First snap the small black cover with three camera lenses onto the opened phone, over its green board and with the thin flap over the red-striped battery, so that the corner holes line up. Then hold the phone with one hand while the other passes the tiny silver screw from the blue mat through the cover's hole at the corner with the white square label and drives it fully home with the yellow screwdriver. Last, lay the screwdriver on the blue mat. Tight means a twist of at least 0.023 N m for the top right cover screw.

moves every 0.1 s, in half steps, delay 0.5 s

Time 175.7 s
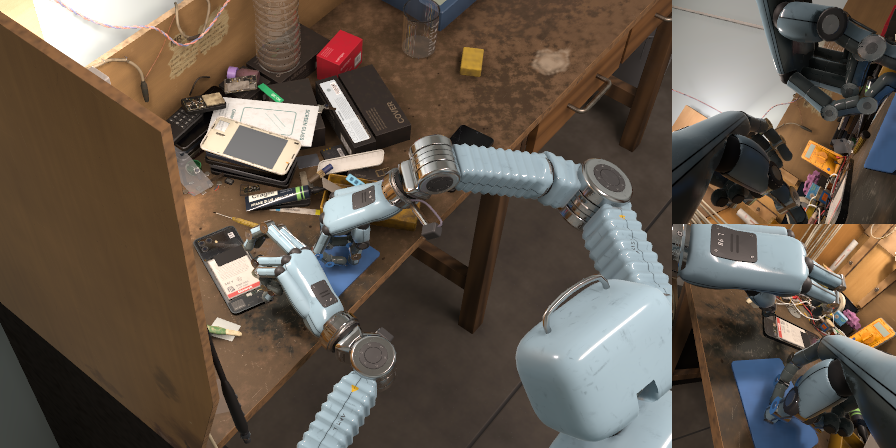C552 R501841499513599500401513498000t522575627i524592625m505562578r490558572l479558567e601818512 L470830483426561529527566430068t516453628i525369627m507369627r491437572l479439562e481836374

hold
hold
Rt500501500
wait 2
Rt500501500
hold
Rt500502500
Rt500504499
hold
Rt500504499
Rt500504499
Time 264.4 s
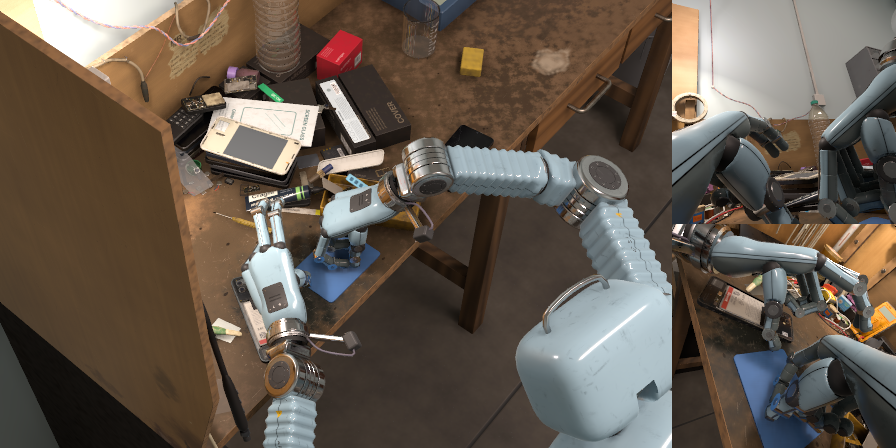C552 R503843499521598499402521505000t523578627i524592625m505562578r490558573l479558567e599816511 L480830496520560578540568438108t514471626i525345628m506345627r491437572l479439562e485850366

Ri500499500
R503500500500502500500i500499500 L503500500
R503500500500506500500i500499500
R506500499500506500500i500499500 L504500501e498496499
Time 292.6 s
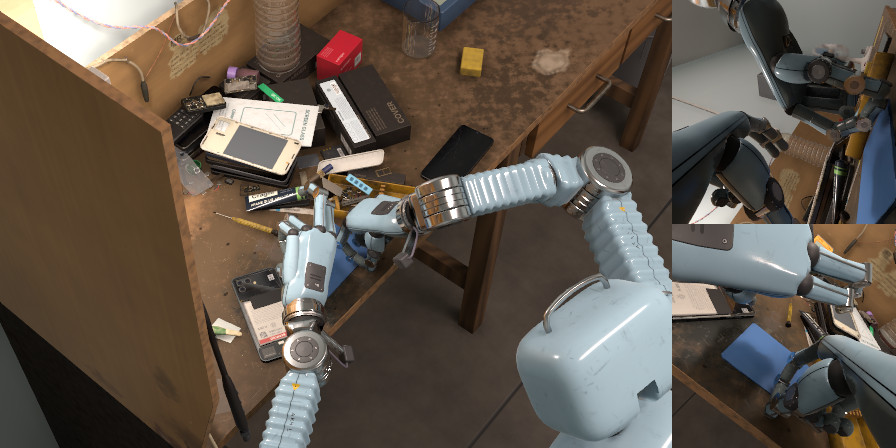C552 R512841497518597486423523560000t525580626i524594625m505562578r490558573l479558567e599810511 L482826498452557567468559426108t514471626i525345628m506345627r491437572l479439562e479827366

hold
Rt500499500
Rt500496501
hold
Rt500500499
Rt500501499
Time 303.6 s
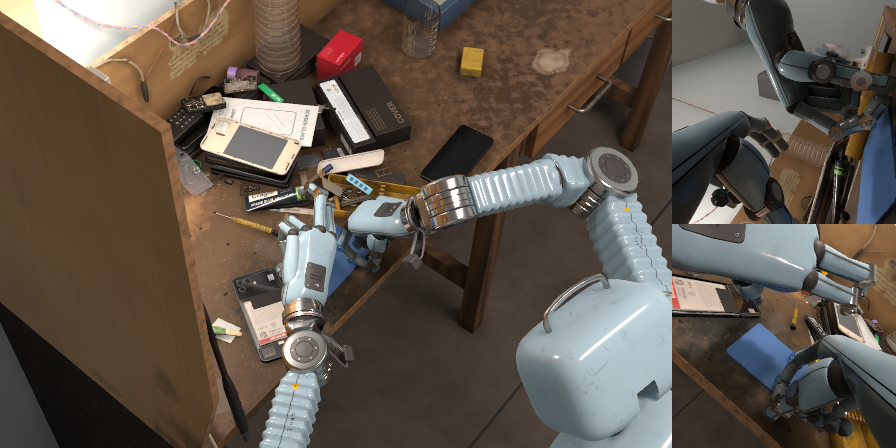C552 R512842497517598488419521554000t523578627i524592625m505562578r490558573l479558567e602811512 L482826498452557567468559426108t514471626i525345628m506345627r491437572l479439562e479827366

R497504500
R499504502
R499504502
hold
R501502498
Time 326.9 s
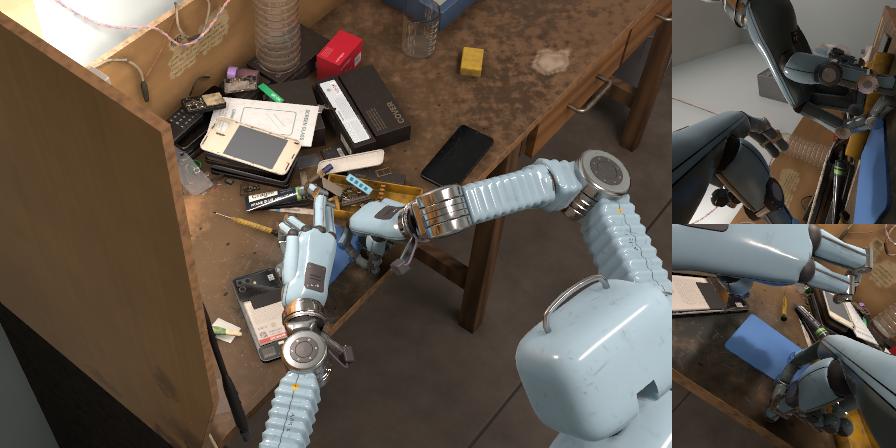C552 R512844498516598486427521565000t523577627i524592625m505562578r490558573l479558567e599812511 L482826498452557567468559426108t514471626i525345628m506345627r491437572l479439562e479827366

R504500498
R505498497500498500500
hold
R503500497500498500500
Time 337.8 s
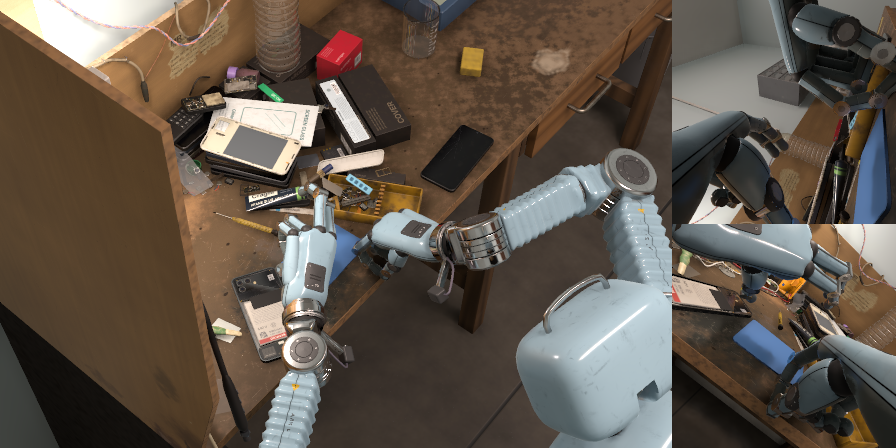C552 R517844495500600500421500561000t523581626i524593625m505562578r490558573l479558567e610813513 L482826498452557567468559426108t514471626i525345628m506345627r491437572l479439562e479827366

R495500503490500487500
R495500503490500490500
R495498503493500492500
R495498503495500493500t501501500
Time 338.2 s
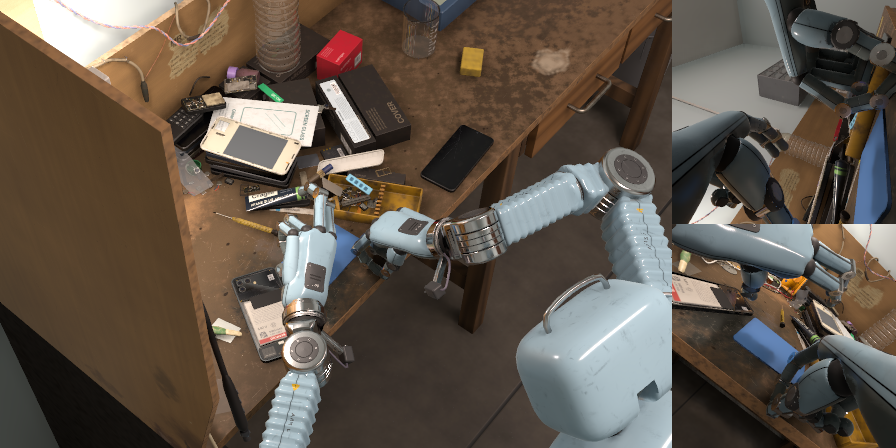C552 R517844495505600497421506561000t523581626i524593625m505562578r490558573l479558567e609813513 L482826498452557567468559426108t514471626i525345628m506345627r491437572l479439562e479827366

R493500502
R495500503
hold
hold
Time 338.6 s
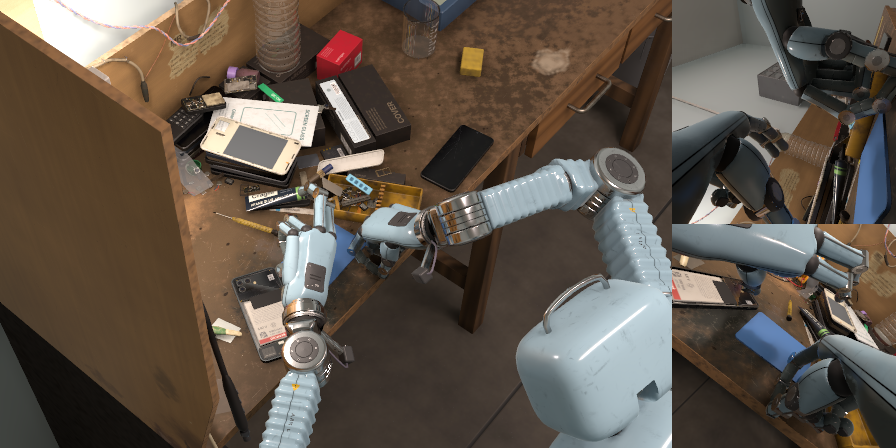C552 R517844495514598488422519560000t522581626i524593625m505562578r490558573l479558567e605812512 L482826498452557567468559426108t514471626i525345628m506345627r491437572l479439562e479827366

hold
R500498500
hold
hold
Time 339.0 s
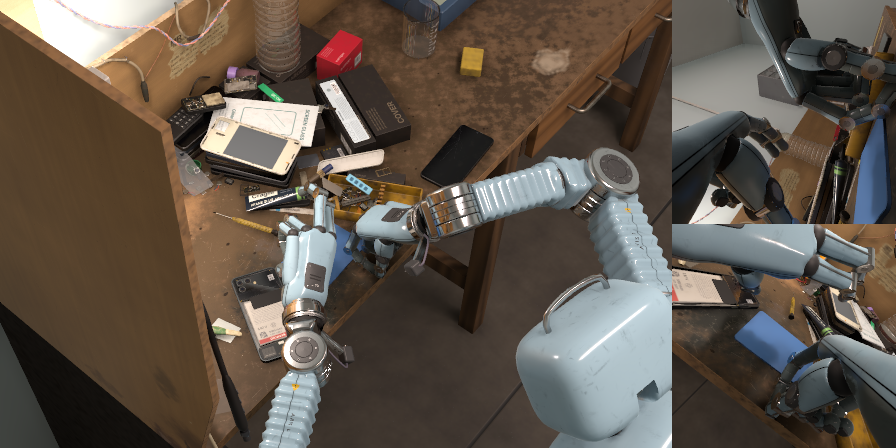C552 R515844496518597486423522560000t523580626i524593625m505562578r490558573l479558567e603812512 L482826498452557567468559426108t514471626i525345628m506345627r491437572l479439562e479827366

R500498500
R500496500
R501496498e503490500
R501496498
R500494500
R500496500
hold
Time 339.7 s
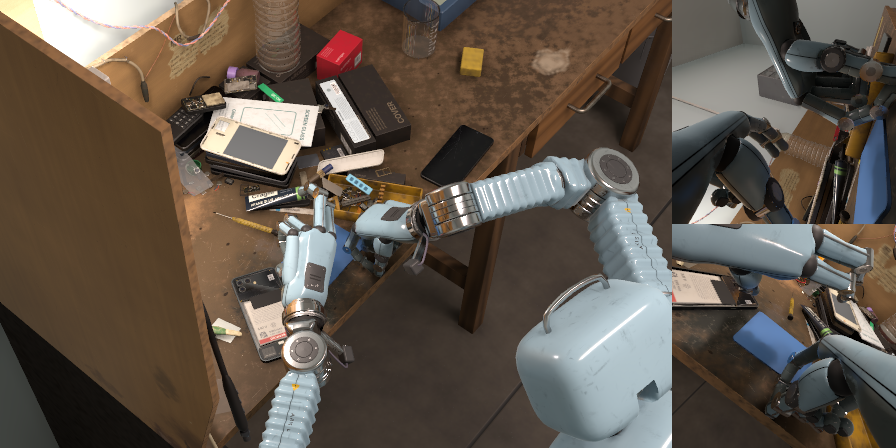C552 R515844496517597486423522560000t523580626i524593625m505562578r490558573l479558567e603812512 L482826498452557567468559426108t514471626i525345628m506345627r491437572l479439562e479827366

hold
L495500496502498494500
L491500492504496488500
R500494500500498500500 L484500487508492481500
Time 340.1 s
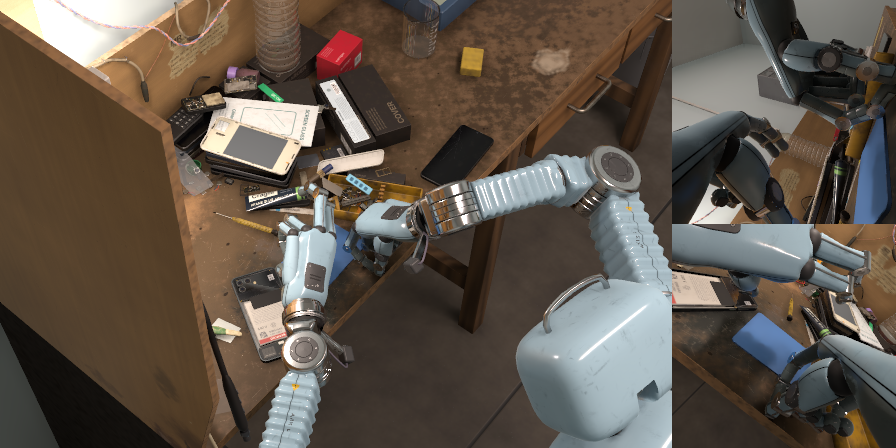C552 R515843496517597486423522560000t523580626i524593625m505562578r490558573l479558567e603811512 L482826498452557567468559426108t514471626i525345628m506345627r491437572l479439562e479827366

R499490502 L477500484510490475500
R493484502500494500500 L471500482511488473500
R489480501501490498500 L469500481513488472500
R479482504501484498500 L471502479513488472500e510540488
R468488505500478500500 L472502480513488472500
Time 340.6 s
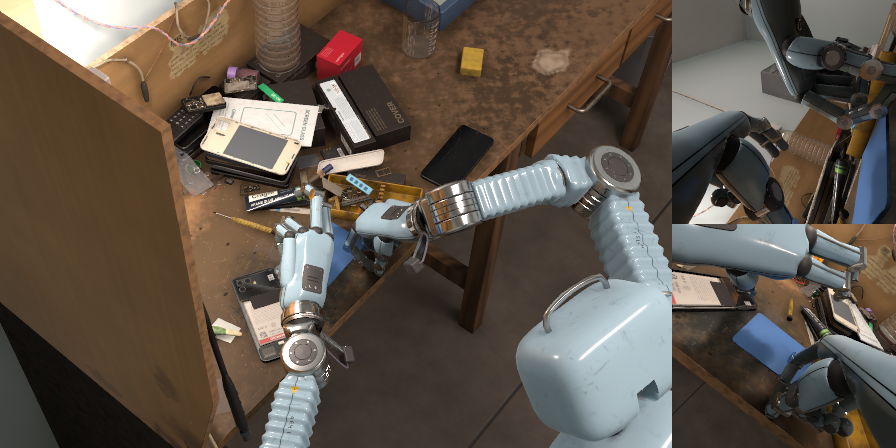C552 R515843496517597486423522560000t523580626i524593625m505562578r490558573l479558567e603811512 L481826498454558567472562427108t514471626i525345628m506345627r491437572l479439562e479829366

R461492507500472500500 L472502480513488472500
R459494506500470500500 L471502479513488472500
R457494506500470500500 L472502480513488472500
R455496505499470502500 L472502480511488470500
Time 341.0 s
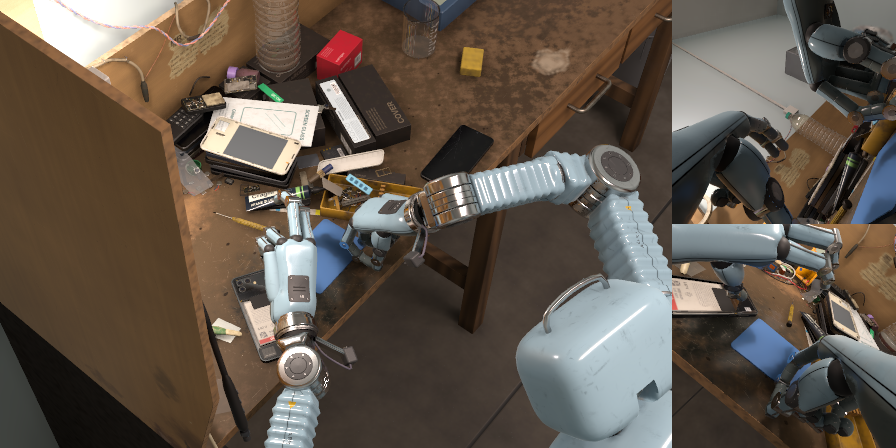C552 R514840497518597487420523556000t523580626i524593625m505562578r490558573l479558567e602810511 L476826494461562568492572431108t514471626i525345628m506345627r491437572l479439562e481838363

R455496505499470502500 L472502480511488470500
R458494505500470500500 L472502480513488472500
R458494505502470501500 L472502480513488472500
R456496503502470501500 L472502480513488472500
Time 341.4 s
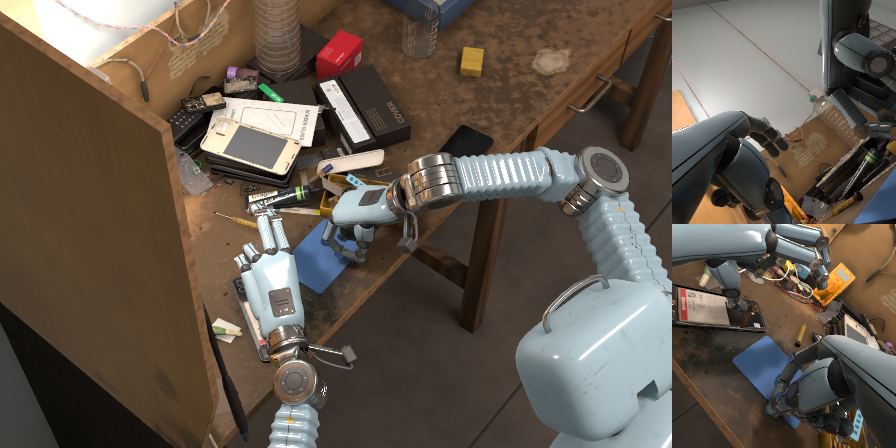C552 R506838499522597491411524539000t523580626i524593625m505562578r490558573l479558567e597810511 L470827489469563571514577438108t514471626i525345628m506345627r491437572l479439562e484847361

R453500498500470500500 L474502482511488473500e510520503
R452502492500470500500 L475504483510488475500e509516502
R453504488502470501500 L483506486508492481500
R452506487502470501500 L491510492506496489500
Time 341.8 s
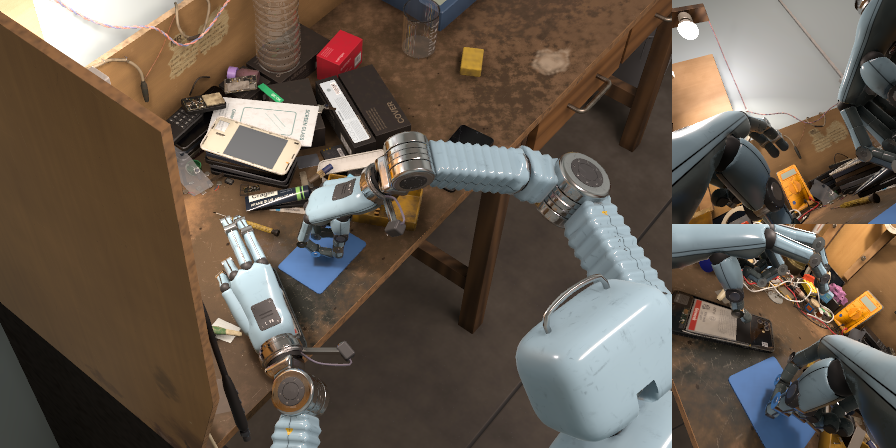C552 R496837500524597495405525517000t523580626i524593625m505562578r490558573l479558567e589811508 L464827485477563574538576447108t514471626i525345628m506345627r491437572l479439562e487854360

R450508486500470500500 L495510496
R453508485500472500500 L500512500
R460506489502476501500 L503508500
R469506491503482500500 L503506500
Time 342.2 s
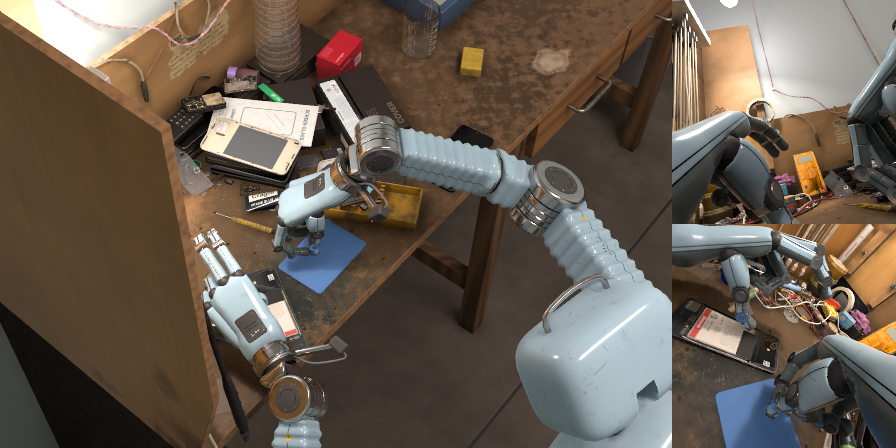C552 R485837500525597501403525494000t523580626i524593625m505562578r490558573l479558567e579811503 L458828481483560578558570458108t514471626i525345628m506345627r491437572l479439562e489858360

R481508492503490500500
R490508497502496501500 L500502500
R496506502
R497502500
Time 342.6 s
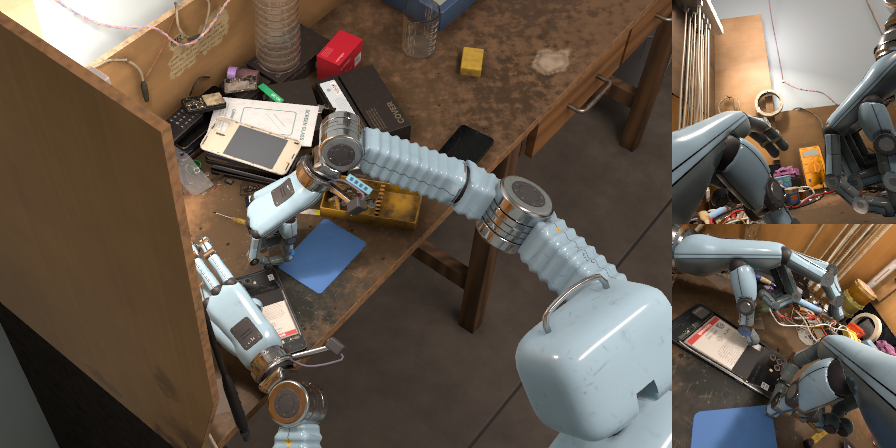C552 R474838497525597506408526472000t523580626i524593625m505562578r490558573l479558567e565809494 L456831480485559579562568461108t514471626i525345628m506345627r491437572l479439562e491861360

R498502499
hold
hold
hold
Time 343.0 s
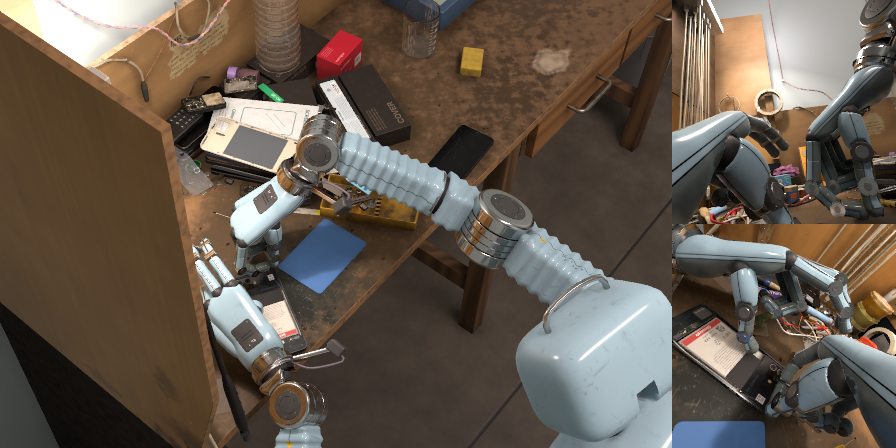C552 R470840496524597509411526463000t523580626i524593625m505562578r490558573l479558567e558807486 L456831480485559579562568461108t514470626i525345628m506345627r491437572l479439562e491862360

hold
R503500500499500502500
R503502500499500504500
R504502501499500504500
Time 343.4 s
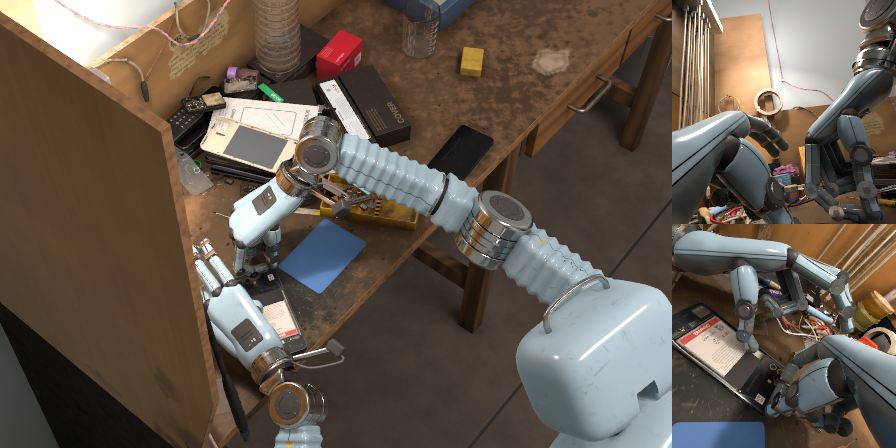C552 R469841496524597510411526463000t523580626i524593625m505562578r490558573l479558567e557807486 L456831480485559579562568461108t514470626i525345628m506345627r491437572l479439562e491862360

hold
R503502500499500502500
R503502500499500502500
R502500501
hold
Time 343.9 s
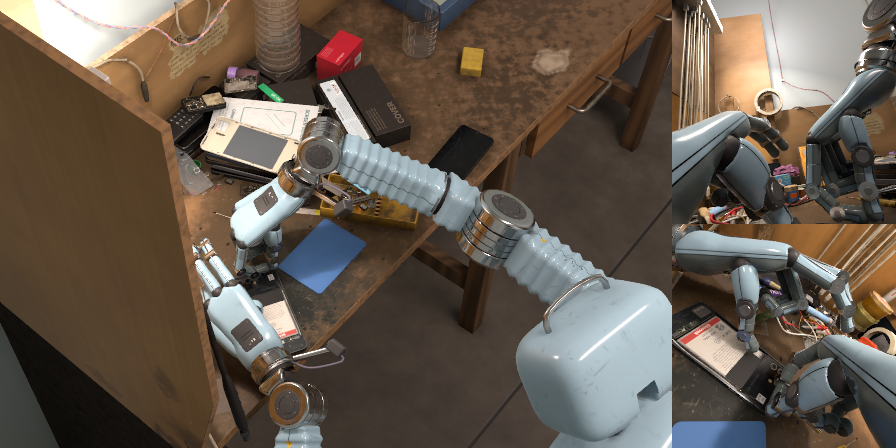C552 R469841496523597509410524463000t523580626i524593625m505562578r490558573l479558567e559808488 L456831480485559579562568461108t515470626i525345628m506345627r491437572l479439562e491862360

hold
hold
R500498497
hold
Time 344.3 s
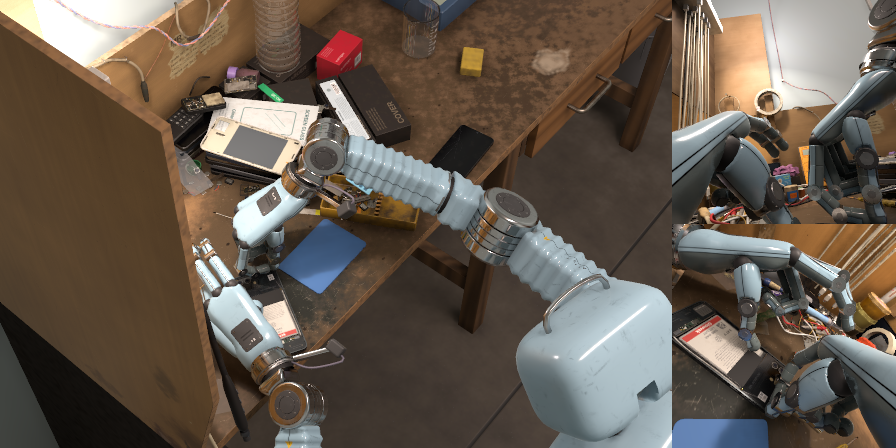C552 R470842496521597509410523463000t523580626i524593625m505562578r490558573l479558567e560810490 L456831480485559579562568461108t515470626i525345628m506345627r491437572l479439562e491862360

R500500497
hold
R500500500
hold
hold
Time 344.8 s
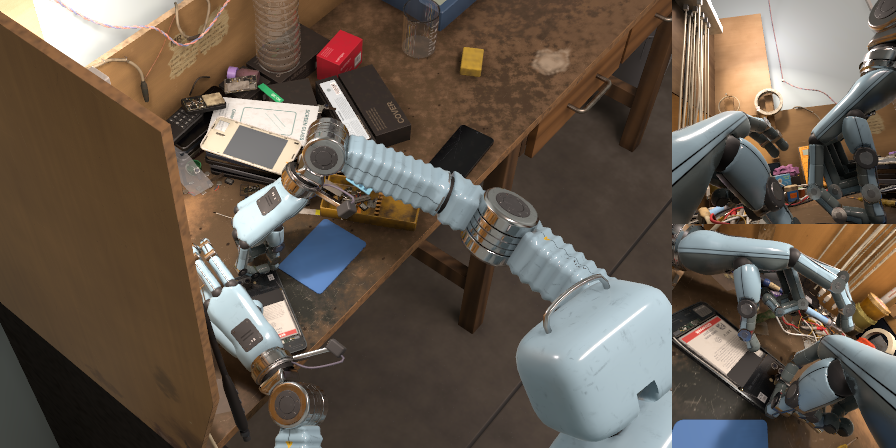C552 R470842496521597508410523463000t523580626i524593625m505562578r490558573l479558567e560810490 L456831480485559579562568461108t515470626i525345628m506345627r491437572l479439562e491862360

hold
hold
hold
R502500501
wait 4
Rt499502499
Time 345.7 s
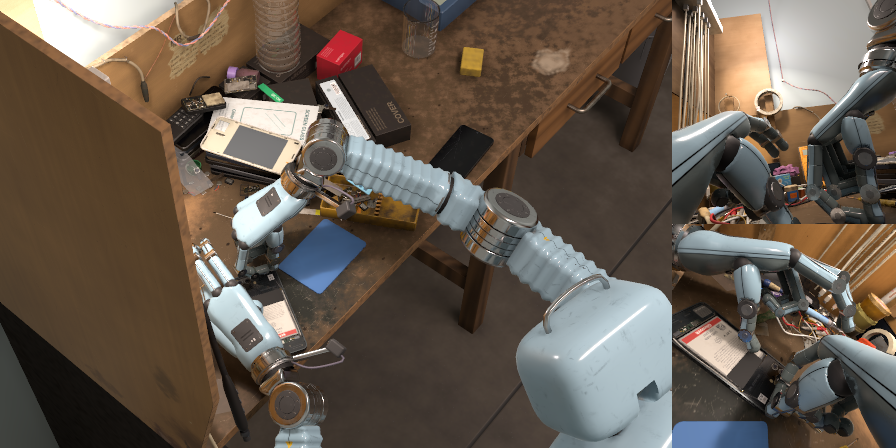C552 R469842496521597508410523463000t523580626i524593625m505562578r490558573l479558567e560810489 L456831480485559579562568461108t515470626i525345628m506345627r491437572l479439562e491862360

hold
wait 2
Ri500498499
hold
hold
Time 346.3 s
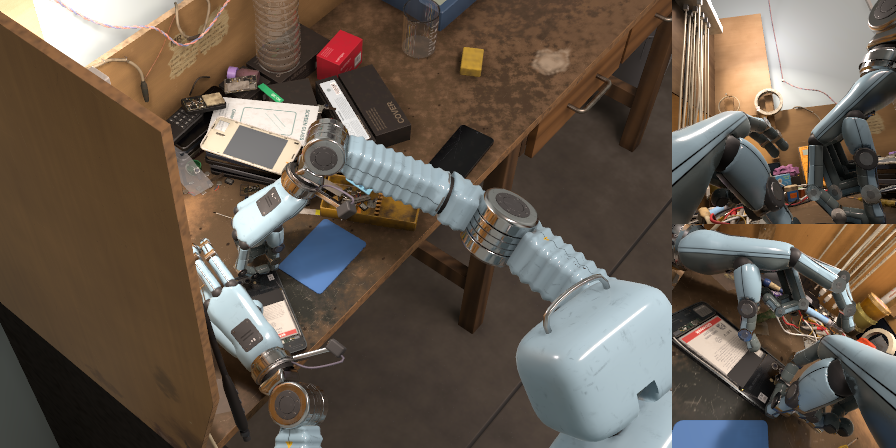C552 R470842496521597508410523463000t523581626i524593625m505562578r490558573l479558567e560810490 L456831480485559579562568461108t515470626i525345628m506345627r491437572l479439562e491862360

hold
E508498
E530494
E563488
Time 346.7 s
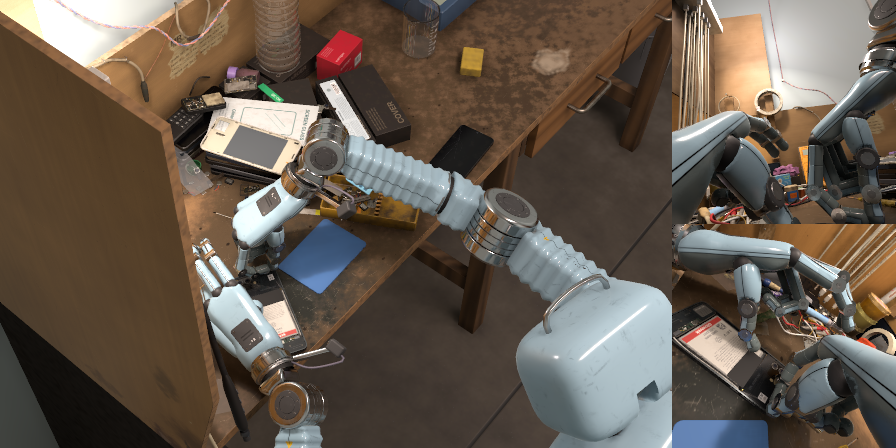C552 R470842496521597508410523463000t523581626i524593625m505562578r490558573l479558567e560810490 L456831480485559579562568461108t515470626i525345628m506345627r491437572l479439562e491862360

E595482
E618477
E628476
E621477
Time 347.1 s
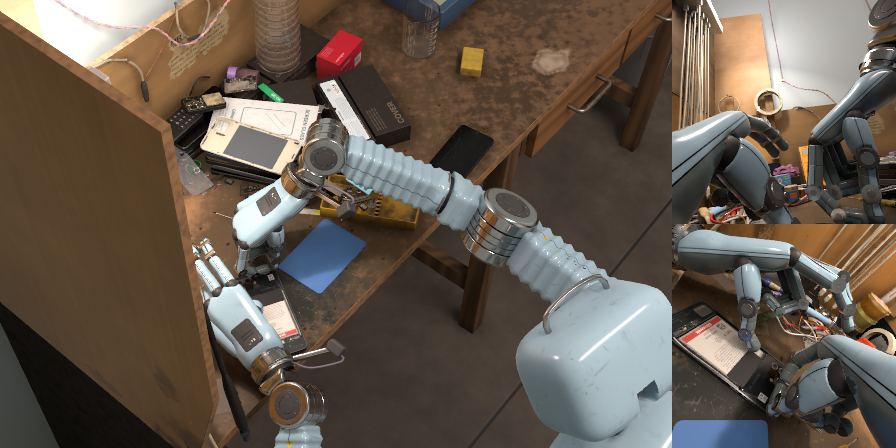C552 R470842496521597508410523463000t523581626i524594625m505562578r490558573l479558567e560810490 L456831480485559579562568461108t515470626i525345628m506345627r491437572l479439562e491862360

E599481
E565487
hold
hold
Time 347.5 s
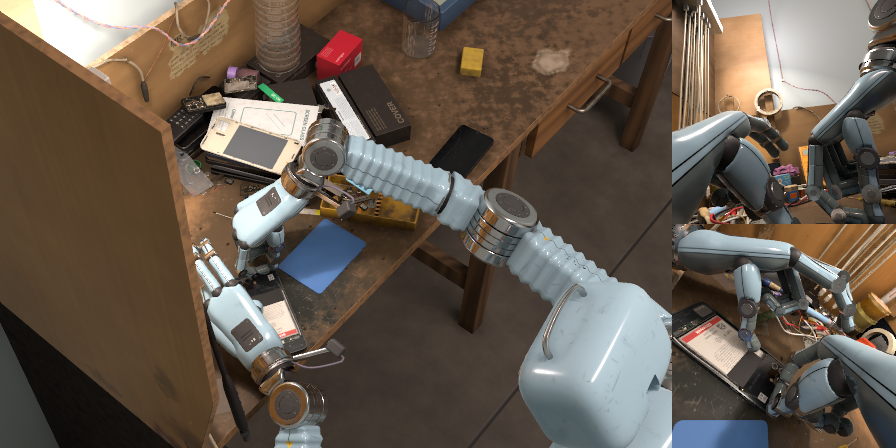C552 R470842496521597508410523463000t523581626i524594625m505562578r490558573l479558567e560810490 L456831480485559579562568461108t515470626i525345628m506345627r491437572l479439562e491862360

hold
hold
hold
hold
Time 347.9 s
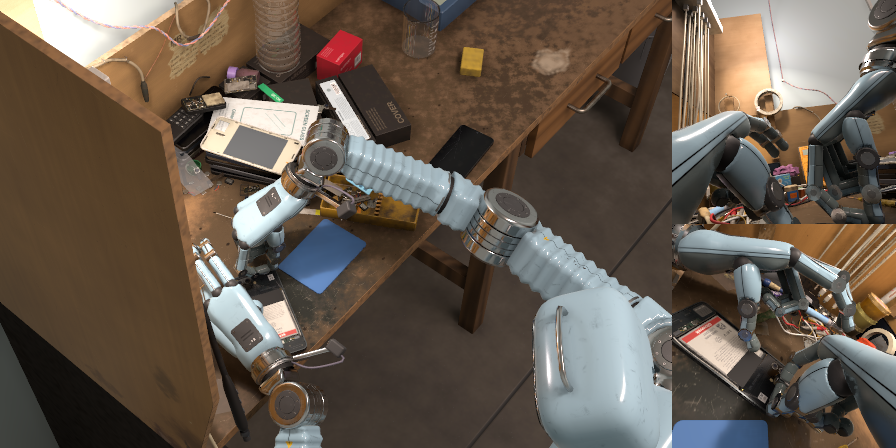C552 R470842496521597508410523463000t523581626i524594625m505562578r490558573l479558567e560810490 L456831480485559579562568461108t515470626i525345628m506345627r491437572l479439562e491862360

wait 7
R500498502
hold
hold
hold
hold
R502500500
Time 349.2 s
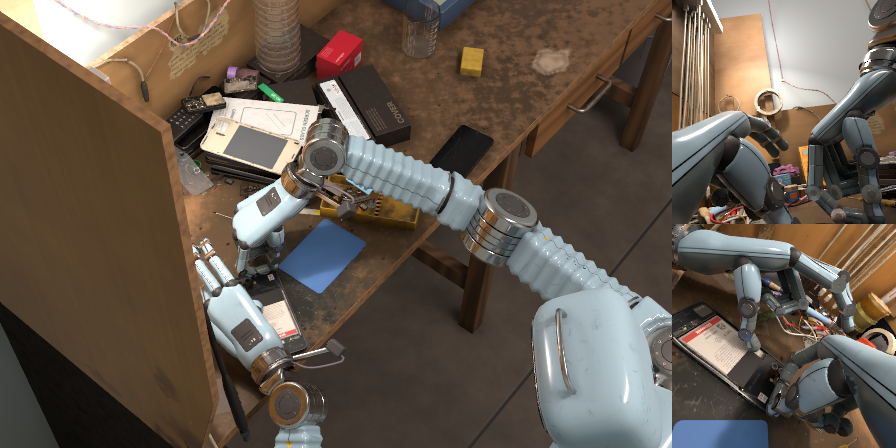C552 R470842496521597508410523463000t523581626i524594625m505562578r490558573l479558567e560810490 L456831480485559579562568461108t515470626i525345628m506345627r491437572l479439562e491862360

R502502500
hold
hold
R500500500t501501500i500498500
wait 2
Ri500498499
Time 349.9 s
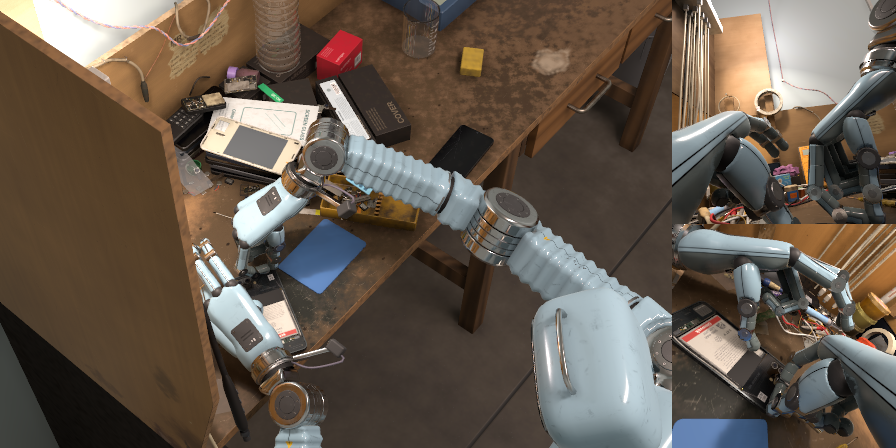C552 R470842496521597508410523463000t523581626i524593625m505562578r490558573l479558567e560810490 L456831480485559579562568461108t515470626i525345628m506345627r491437572l479439562e491862360

hold
Rt499502499
hold
hold
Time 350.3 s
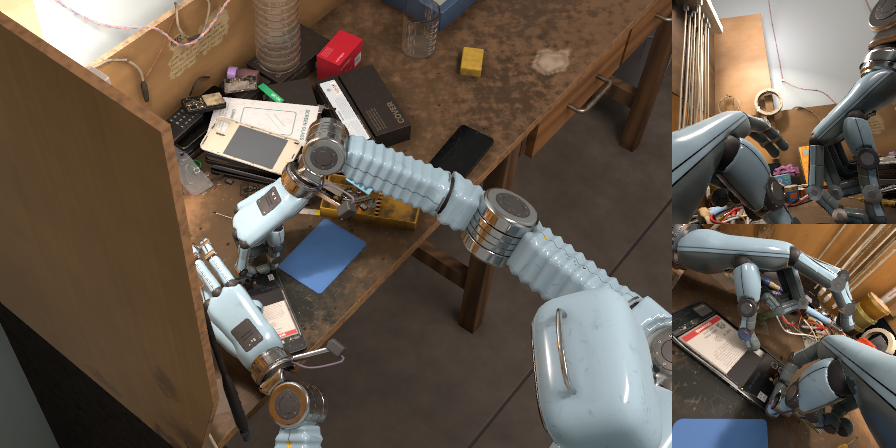C552 R470842496521597508410523463000t523581626i524593625m505562578r490558573l479558567e560810489 L456831480485559579562568461108t515470626i525345628m506345627r491437572l479439562e491862360

hold
Ri500500501
hold
hold
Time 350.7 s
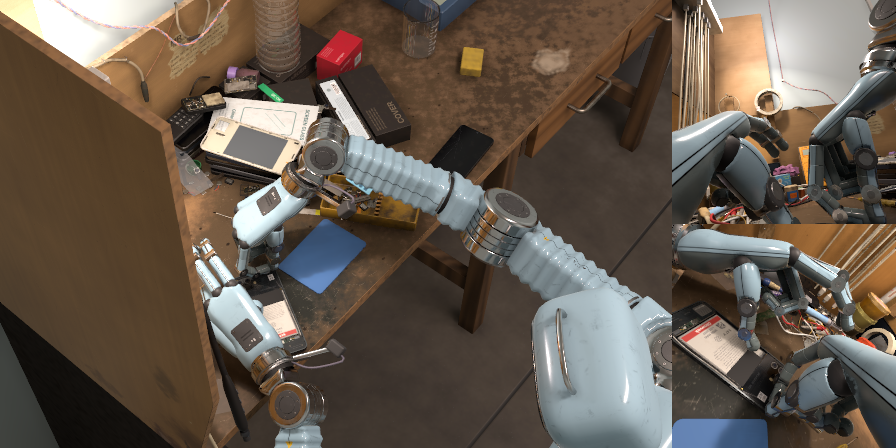C552 R470842496521597508410523463000t523581626i525593625m505562578r490558573l479558567e560810489 L456831480485559579562568461108t515470626i525345628m506345627r491437572l479439562e491862360

Rt500501500
Rt501501500
hold
hold
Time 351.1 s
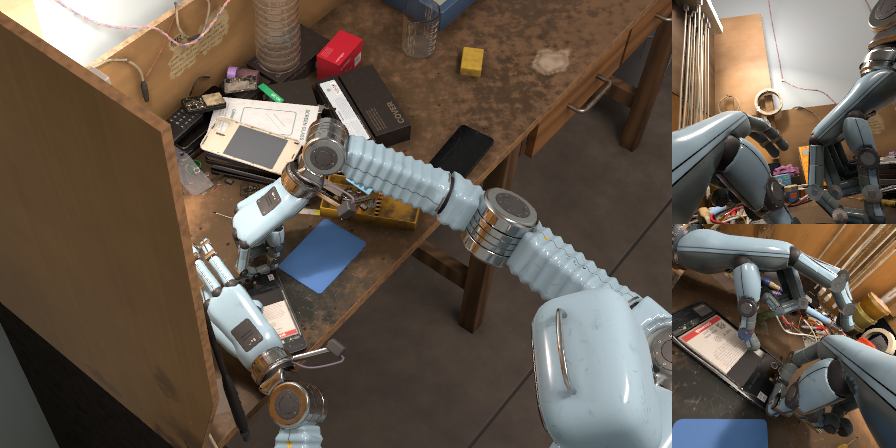C552 R470842496521597508410523463000t523581626i525593625m505562578r490558573l479558567e560810489 L456831480485559579562568461108t515470626i525345628m506345627r491437572l479439562e491862360

hold
hold
Rt499497501
hold
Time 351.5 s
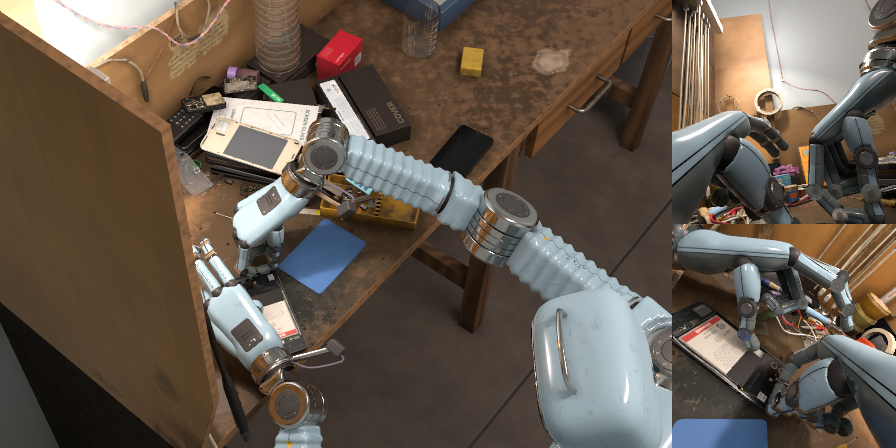C552 R470842496521597508410523463000t523581626i525593626m505562578r490558573l479558567e560810489 L456831480485559579562568461108t515470626i525345628m506345627r491437572l479439562e491862360

Rt498498501
Rt499499500
Rt499499500
Rt500501500
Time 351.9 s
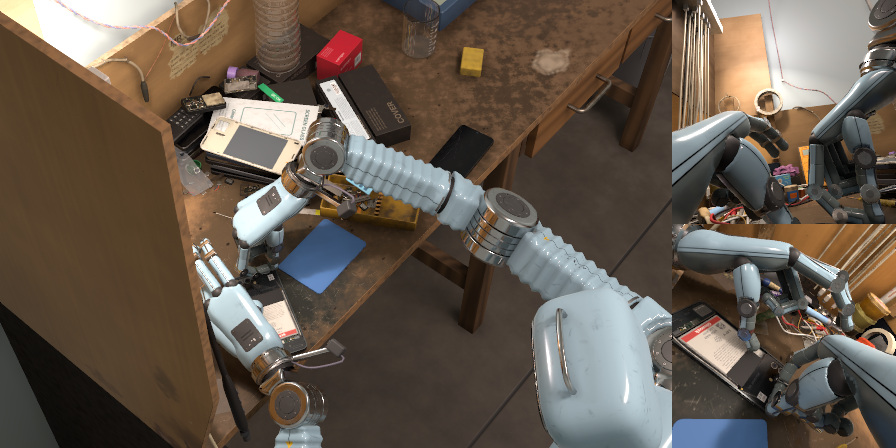C552 R470842496521597508410523463000t524582626i525593626m505562578r490558573l479558567e560810489 L456831480485559579562568461108t515470626i525345628m506345627r491437572l479439562e491862360

Rt500501500
Rt500501500
Rt500499500
hold
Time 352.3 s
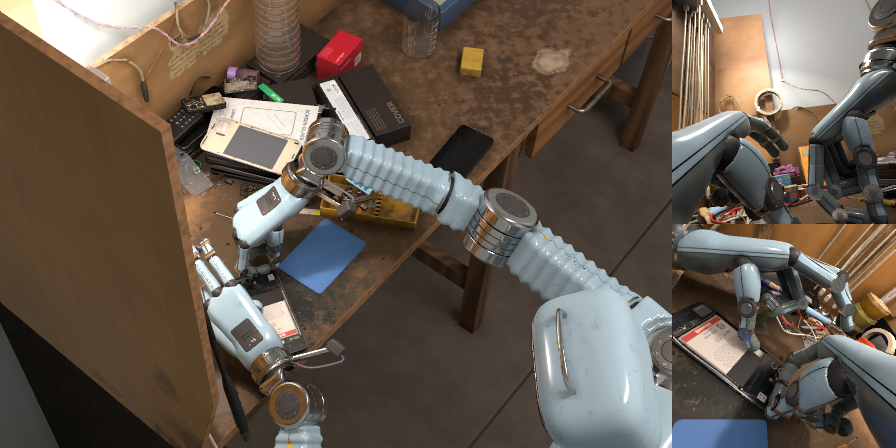C552 R470842496521597508410523463000t522579627i524593626m505562578r490558573l479558567e560810489 L456831480485559579562568461108t515470626i525345628m506345627r491437572l479439562e491862360

hold
hold
hold
hold
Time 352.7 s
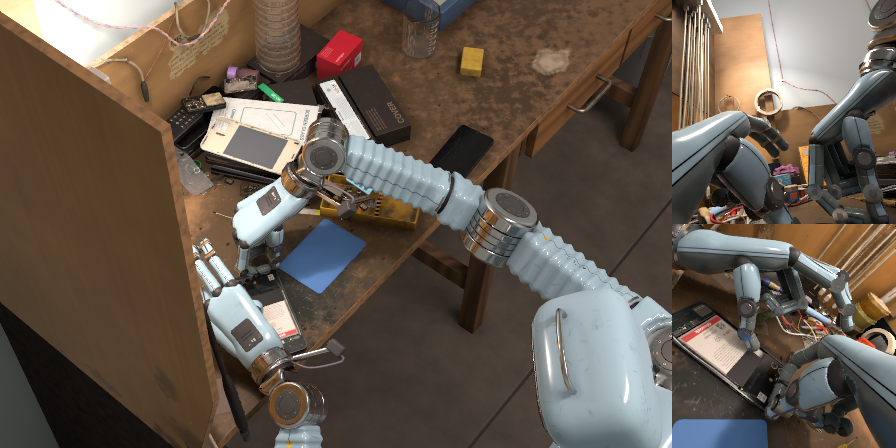C552 R470842496521597508410523463000t523579627i524593626m505562578r490558573l479558567e560810489 L456831480485559579562568461108t515470626i525345628m506345627r491437572l479439562e491862360

hold
hold
R502500500500500502500
R502498500498500506500
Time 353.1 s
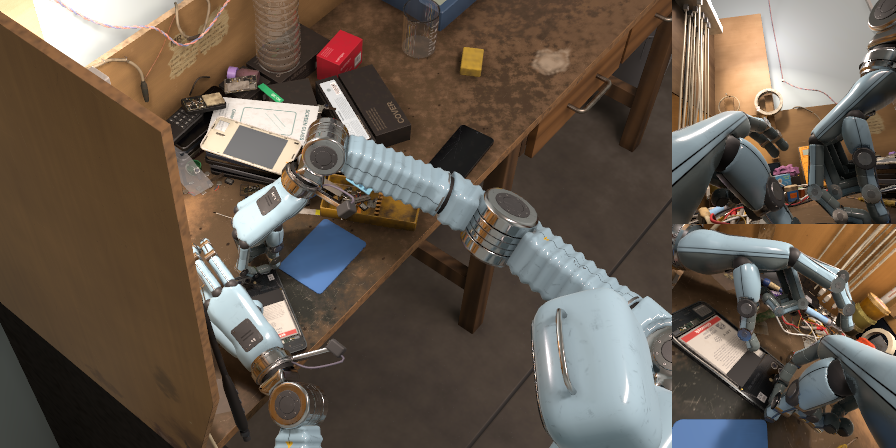C552 R470842496521597508410523463000t523577627i524593626m505562578r490558573l479558567e560810489 L456831480485559579562568461108t515470626i525345628m506345627r491437572l479439562e491862360

R502496502494500512500
R502494504493500518500
R504494506491500522500
R506496504489500522500
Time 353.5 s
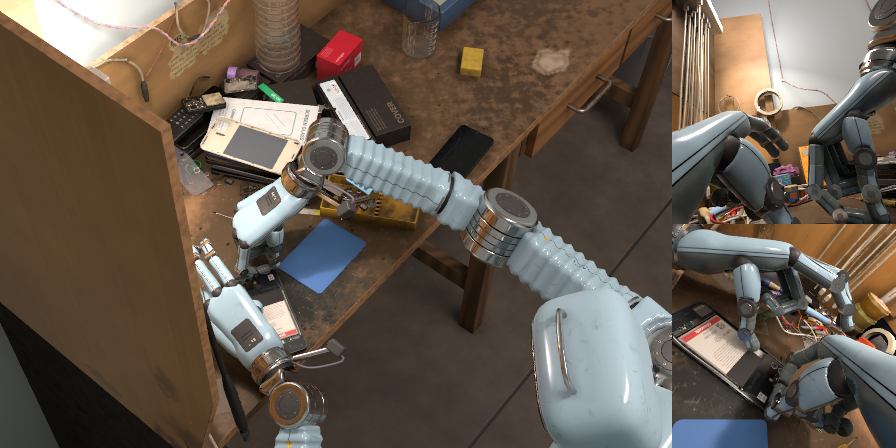C552 R470842496521597508410523463000t523577627i524593626m505562578r490558573l479558567e560810489 L456831480485559579562568461108t515470626i525345628m506345627r491437572l479439562e491862360

R504500502492500516500e531524523
R502502500496500508500
hold
hold
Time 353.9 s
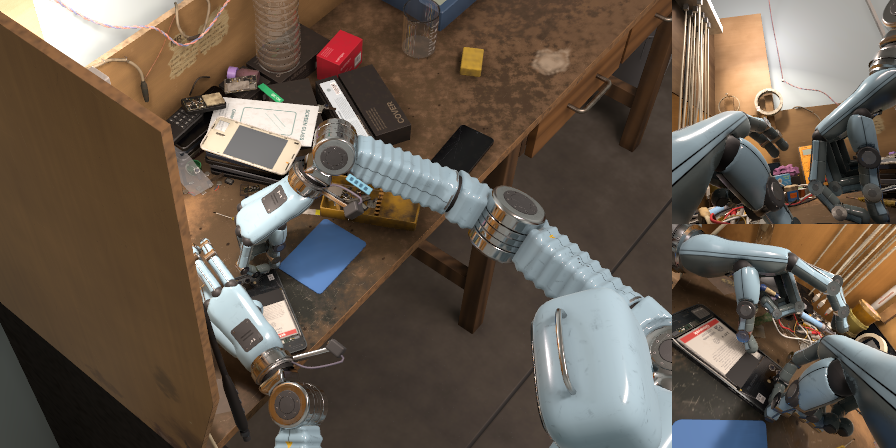C552 R470841496513599506408514463000t523577627i525593626m505562578r490558573l479558567e565814494 L456831480485559579562568461108t515470626i525345628m506345627r491437572l479439562e491862360

R500500500
hold
hold
hold
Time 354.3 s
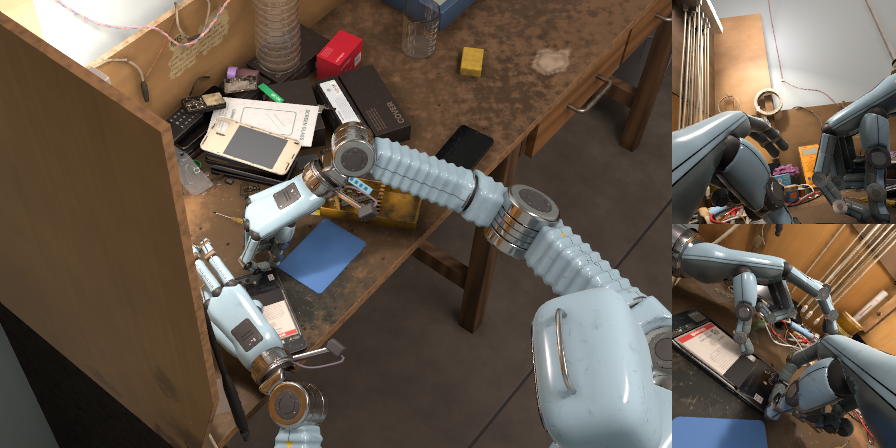C552 R470841497500600501407500462000t523577627i525593626m505562578r490558573l479558567e571819499 L456831480485559579562568461108t515470626i525345628m506345627r491437572l479439562e491862360

hold
R500502500
hold
hold
hold
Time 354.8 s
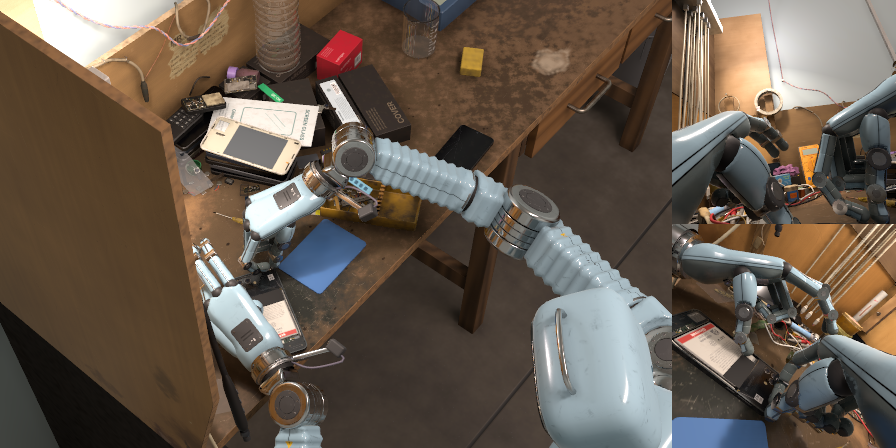C552 R470841497500600500407500462000t523577627i525593626m505562578r490558573l479558567e571819499 L456831480485559579562568461108t515470626i525345628m506345627r491437572l479439562e491862360

hold
R500500498
hold
R498500498
hold
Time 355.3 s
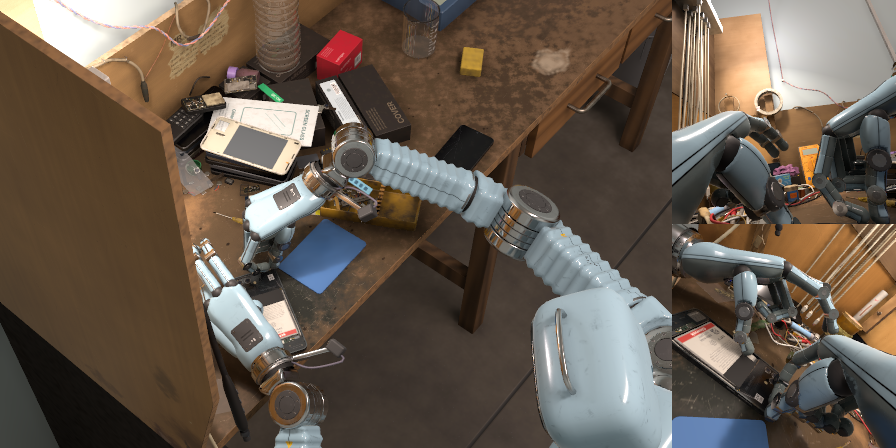C552 R470841497500600500407500462000t523577627i525593626m505562578r490558573l479558567e571820499 L456831480485559579562568461108t515470626i525345628m506345627r491437572l479439562e491862360

hold
R500500500
hold
hold
Rt500499500
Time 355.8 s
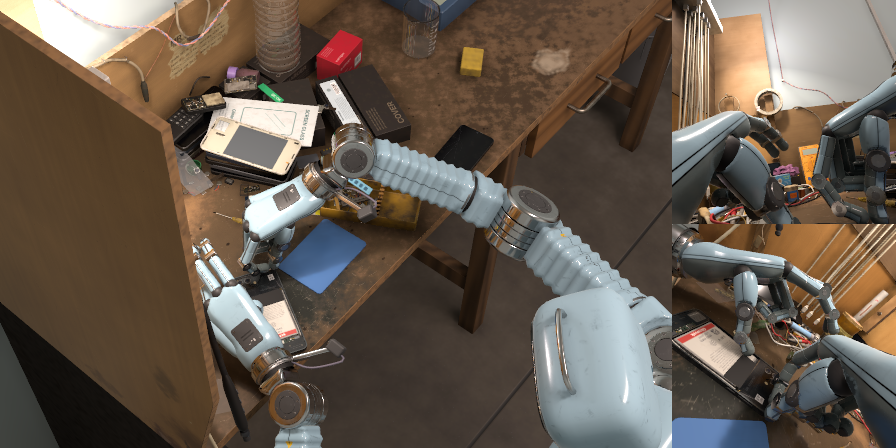C552 R469842496500600500407500462000t523577627i525593626m505562578r490558573l479558567e571820499 L456831480485559579562568461108t515470626i525345628m506345627r491437572l479439562e491862360

hold
hold
hold
Rt500499500
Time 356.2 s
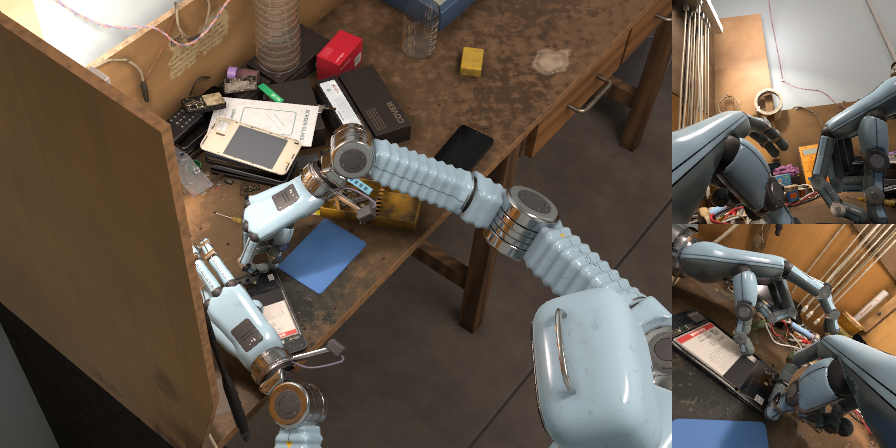C552 R469842496500600500407500462000t523577627i525593626m505562578r490558573l479558567e571820499 L456831480485559579562568461108t515470626i525345628m506345627r491437572l479439562e491862360

hold
hold
R498500498
R498498498t500499500
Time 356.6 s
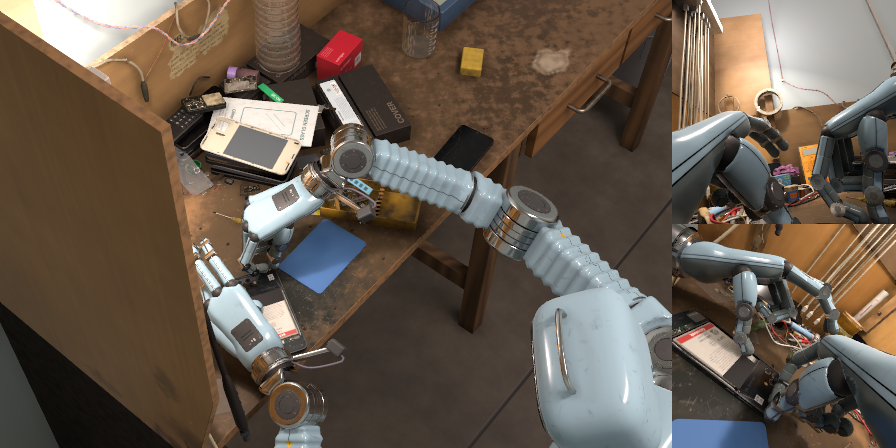C552 R469842496500600500407500462000t523576627i525593626m505562578r490558573l479558567e571820499 L456831480485559579562568461108t515470626i525345628m506345627r491437572l479439562e491862360

hold
hold
hold
R502500502
R504500502
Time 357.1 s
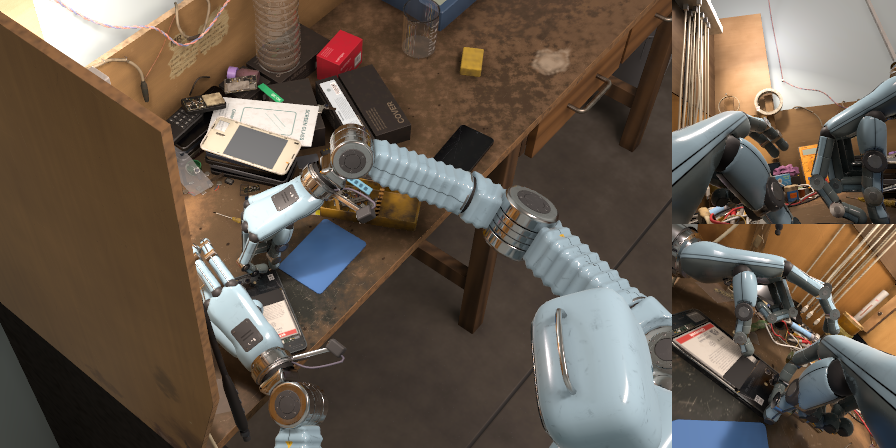C552 R469842496500600500407500462000t523575627i525593626m505562578r490558573l479558567e571820499 L456831480485559579562568461108t515470626i525345628m506345627r491437572l479439562e491862360

R504498502
hold
hold
hold
hold
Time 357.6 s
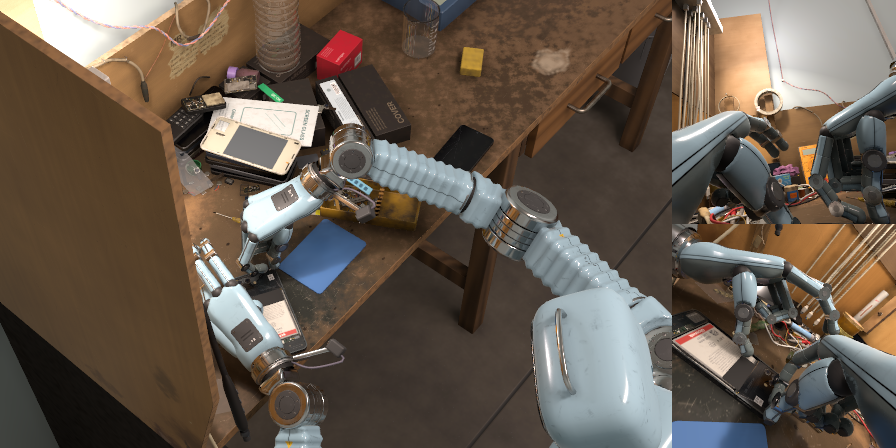C552 R469841496500600500407500462000t523574627i525593626m505562578r490558573l479558567e571820499 L456831480485559579562568461108t515470626i525345628m506345627r491437572l479439562e491862360

R498500498
hold
R498498496
R498498498
R496500498
hold
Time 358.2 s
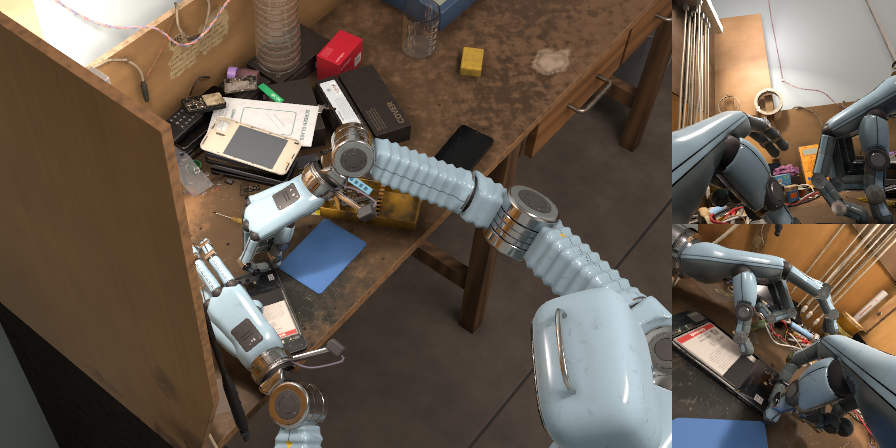C552 R469841497500600500407500462000t523574627i525593626m505562578r490558573l479558567e571820499 L456831480485559579562568461108t515470626i525345628m506345627r491437572l479439562e491862360

hold
Rt499500500
hold
hold
